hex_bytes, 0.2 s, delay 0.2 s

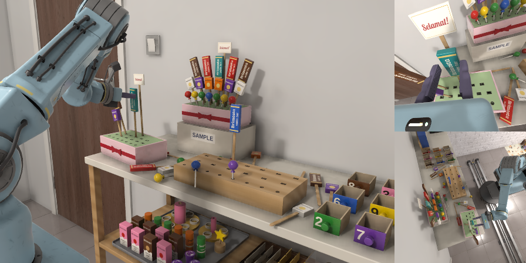R -224 167 1147, 69 19 70, 71 -1 -70, 36. Base. Camera 391, 0 25 97, 100 -1 0

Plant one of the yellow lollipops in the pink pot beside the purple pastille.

86481B71995C9AB6917FD800800800
